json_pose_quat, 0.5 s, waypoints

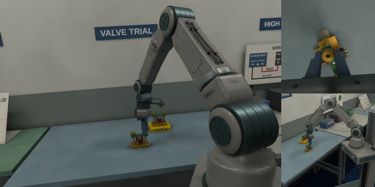R 468 -335 81, 2 1 -100, -23 97 0, 24. Base. Camera 74 470 489, 44 -87 -24, -90 -44 -6
{"arm": {"position": [0.468, -0.335, 0.081], "rotation": [0.009, -0.115, 0.993, 0.002], "gripper": 0.024}, "base": [0.000, 0.000, 0.000]}

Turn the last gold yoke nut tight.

{"arm": {"position": [0.466, -0.335, 0.082], "rotation": [0.002, 0.465, 0.885, 0.005], "gripper": 0.000}}
